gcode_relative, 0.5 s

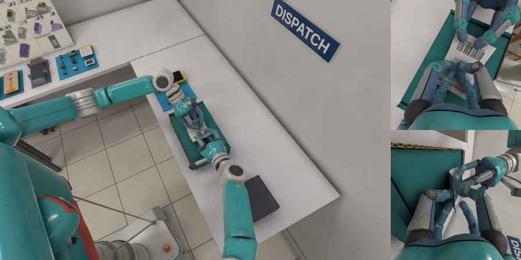R 559 96 104, 18 93 -31, 74 8 67, 21, tips 0 -16 122, 17 0 123, 0 19 123, -17 0 122. L 572 153 90, 17 -65 -74, -56 -68 47, 8, tips 0 11 124, 11 0 123, 0 -10 123, -10 0 123. Base. Camera 346 -222 792, 25 44 -86, 81 -58 -6

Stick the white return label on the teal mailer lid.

T1 G91 G1 X-1.5 Y-7.9 Z0.2 A-0.1 B-0.1 C0.1 S7.7
T1 M100 (thumb) 0.0 10.9 -3.7
T1 M100 (index) -12.9 0.0 -6.1
T1 M100 (middle) 0.0 -12.9 -6.0
T1 M100 (ring) 13.4 0.0 -4.9
T2 G91 G1 X0.2 Y-0.2 Z-0.6 A0.0 B0.0 C0.0 S11.4
T2 M100 (middle) 0.0 -1.0 0.3
T2 M100 (ring) -0.9 0.0 0.3
